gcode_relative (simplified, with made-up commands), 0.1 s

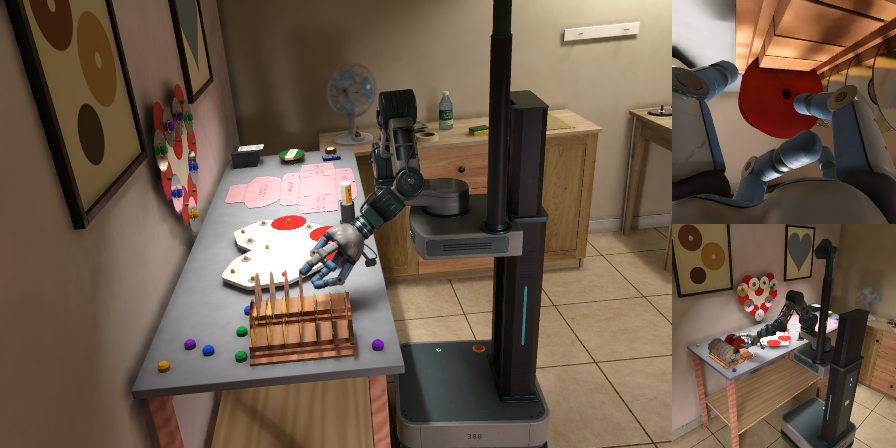R 442 425 97, 76 40 -52, 3 77 64, 130, tips 0 -75 157, 28 0 157, 0 74 157, 24 0 98. Base. Camera 240 1659 793, 9 -91 -41, -99 -6 -9

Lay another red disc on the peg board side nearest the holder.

G91 G1 X5.0 Y4.1 Z-6.7 A-1.3 B-1.2 C1.3 S129.8
